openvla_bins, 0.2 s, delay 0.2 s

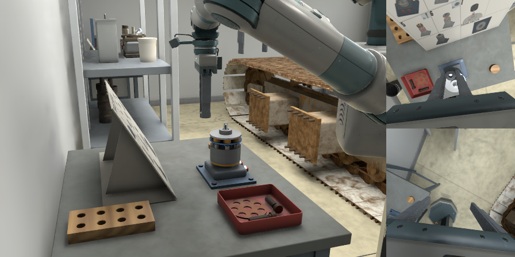R 256 -335 1532, 0 96 30, 82 -17 55, 128. L 34 -48 1032, 0 96 29, -10 -29 95, 30. Base. Camera 470, -1 -95 -30

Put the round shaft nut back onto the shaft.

128 128 128 128 128 128 255 142 138 135 128 85 115 39 128 128 128
